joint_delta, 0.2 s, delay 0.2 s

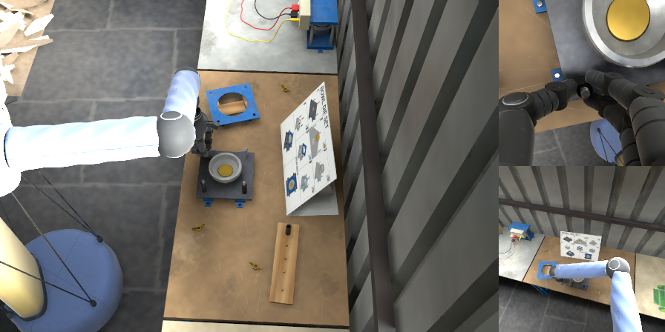R joints 88 17 -119 91 -68 -12 -66, 782 -71 83, 13 -16 -98, -64 -77 4, 6, tips 0 -16 176, 15 13 177, -15 13 178. Torso joints 928. Base. Camera 500 -1226 1811, 20 50 -84, 93 -38 -1

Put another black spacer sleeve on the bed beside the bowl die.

R498501499500503497499494t500508497i500493498m500494498 B500500500
